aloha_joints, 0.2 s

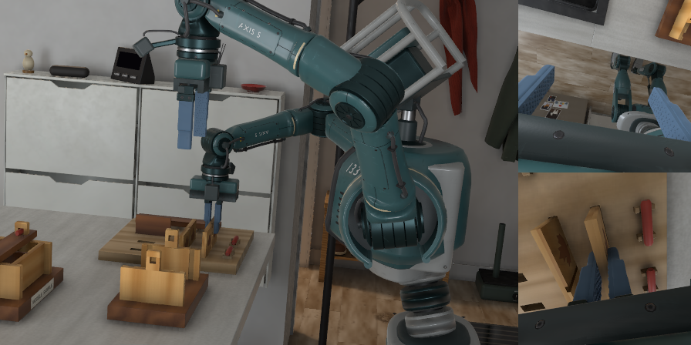R joints 115 61 -121 105 -80 79 130, 444 -317 977, 0 0 -100, -100 0 0, 9. L joints -12 138 38 83 137 -109 22, 378 335 1313, 0 0 -100, 0 -100 0, 110. Torso joints 404. Base. Camera 124 1651 1545, 11 -97 -21, -99 -12 7
[-0.208, 2.403, 0.655, 1.441, 2.385, -1.905, 0.392, 1.00, 2.010, 1.060, -2.110, 1.831, -1.404, 1.375, 2.267, 0.08, 0.404, 0.000, 0.000, 0.000]

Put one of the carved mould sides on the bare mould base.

[-0.208, 2.403, 0.655, 1.441, 2.385, -1.905, 0.391, 1.00, 2.050, 1.042, -2.072, 1.834, -1.363, 1.437, 2.230, 0.00, 0.404, 0.000, 0.000, 0.000]
